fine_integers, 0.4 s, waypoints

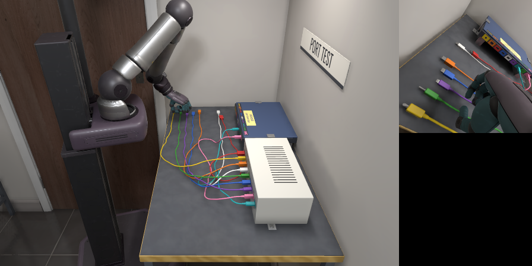R 340 251 30, 0 0 -100, 96 -29 0, 7, tips 18 31 107, 18 63 108, 7 43 74, -10 41 66, -22 39 60. Base. Camera 104 -1018 710, 21 82 -52, 97 -26 -1
34003,25094,3048,25249,18669,-21,664,1795,3145,10659,1771,6311,10770,657,4308,7422,-975,4072,6578,-2168,3943,5954,0,0,0

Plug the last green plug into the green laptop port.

33849,27104,-169,25351,18574,-15,682,1789,3147,10658,1765,6283,10766,654,4318,7444,-975,4072,6586,-2146,3910,5875,20,-4,0
